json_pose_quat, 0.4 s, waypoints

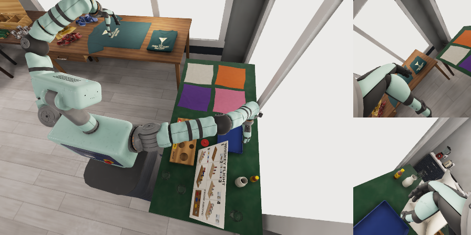R 268 -698 188, 0 1 -100, -99 -13 0, 35, tips 12 15 105, 18 63 105, 3 63 105. L 509 91 660, 0 0 -100, -100 0 0, 81, tips 13 10 103, 18 -89 104, 3 -90 105. Base. Camera -173 -442 1129, 46 17 -87, 24 -97 -6
{"right": {"position": [0.268, -0.698, 0.188], "rotation": [0.002, -0.753, 0.658, 0.004], "gripper": 0.035, "thumb": [0.012, 0.015, 0.105], "index": [0.018, 0.063, 0.105], "middle": [0.003, 0.063, 0.105]}, "left": {"position": [0.509, 0.091, 0.660], "rotation": [0.000, -0.707, 0.707, -0.001], "gripper": 0.081, "thumb": [0.013, 0.010, 0.103], "index": [0.018, -0.089, 0.104], "middle": [0.003, -0.090, 0.105]}, "base": [0.000, 0.000, 0.000]}

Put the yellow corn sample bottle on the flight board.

{"right": {"position": [0.131, -0.780, 0.170], "rotation": [0.003, -0.859, 0.511, 0.001], "gripper": 0.036, "thumb": [0.013, 0.014, 0.105]}, "left": {"position": [0.508, 0.091, 0.660]}}
